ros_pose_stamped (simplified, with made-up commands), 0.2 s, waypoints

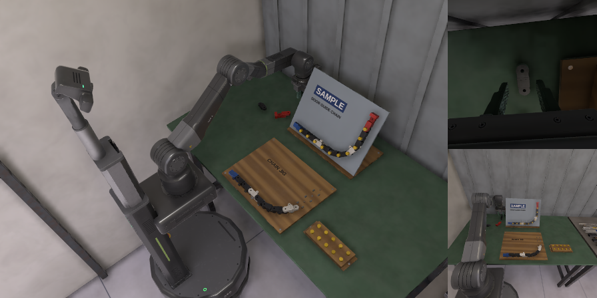R 787 -13 45, 0 0 -100, -2 -100 0, 44. Base. Camera -203 -1047 1393, 29 59 -76, 80 -59 -15
pose: {position: {x: 0.7867, y: -0.0126, z: 0.0447}, orientation: {x: -1.000, y: 0.010, z: 0.001, w: 0.001}}
gripper: {position: 0.0444}
base: {forward: 0.0000, left: 0.0000, turn_left: 0.000}

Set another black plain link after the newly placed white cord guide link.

pose: {position: {x: 0.7858, y: -0.0127, z: 0.0448}, orientation: {x: -1.000, y: 0.010, z: 0.001, w: 0.001}}
